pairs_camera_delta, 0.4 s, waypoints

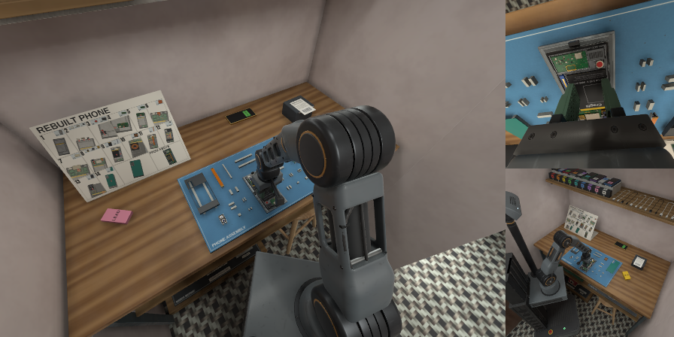R 50 82 759, 0 60 80, -86 41 -31, 38. Base. Head 10 53. Camera 696, 0 -61 -80

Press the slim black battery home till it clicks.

position x=+1 y=+5 z=+5 rotation rx=+0.0 ry=-0.1 rz=+0.0 | base forward=+0 left=+0 turn_left=+0.0
